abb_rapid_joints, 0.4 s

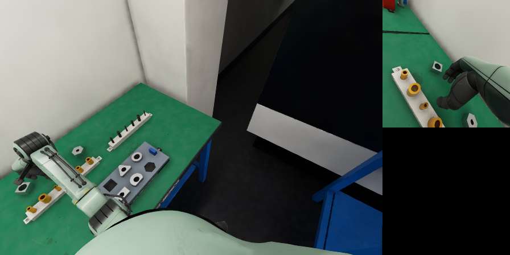R joints -31 34 82 14 -82 -22, 635 405 77, -1 -1 -100, 57 82 -2, 56, tips 20 19 149, 30 93 150, 8 94 150, -13 48 80. Torso joints 617. Base. Camera 100 -31 772, 58 -26 -77, -41 -91 0
MoveAbsJ [-30.5,34.0,81.6,14.2,-82.2,-22.1], vmax, fine, tool0;
g_MoveTo 55.6;
Set_thumb [19.6,18.6,148.8];
Set_index [30.4,93.0,150.0];
Set_middle [7.9,93.6,150.1];
Set_ring [-13.5,48.3,79.6];
Set_torso [617.3];
Set_base [0.0,0.0,0.0];

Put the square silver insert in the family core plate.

MoveAbsJ [-34.6,44.7,60.2,19.8,-73.7,-32.8], vmax, fine, tool0;
Set_thumb [19.7,18.5,148.8];
Set_middle [7.9,93.8,150.1];
Set_ring [-13.5,48.3,79.7];
Set_base [0.3,0.0,0.0];
